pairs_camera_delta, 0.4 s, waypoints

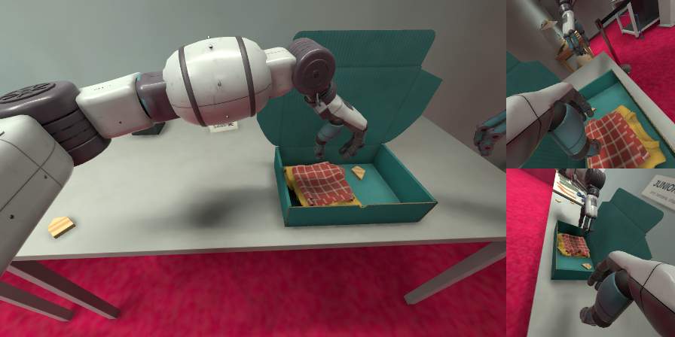R 598 -39 465, 0 74 67, -86 -34 38, 50, tips 21 23 153, 30 93 155, 6 93 154. L 218 -40 536, -1 69 73, -99 12 -12, 51, tips 21 -22 153, 30 -94 155, 6 -94 154. Base. Head -5 42. Camera 489, 0 -74 -67

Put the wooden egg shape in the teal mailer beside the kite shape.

R: position x=-2 y=-1 z=-1 rotation rx=+0.0 ry=+0.1 rz=-0.1 grip=-1 thumb thumb_x=+0 thumb_y=+0 thumb_z=+0 index index_x=+0 index_y=+0 index_z=+0 | L: position x=-151 y=+3 z=-10 rotation rx=-1.6 ry=-2.8 rz=-3.5 grip=+4 thumb thumb_x=+0 thumb_y=+3 thumb_z=+0 index index_x=+0 index_y=-3 index_z=+0 middle middle_x=+0 middle_y=-2 middle_z=+0 | base forward=+0 left=+0 turn_left=+0.0 | head pan=-0.1 tilt=-0.1
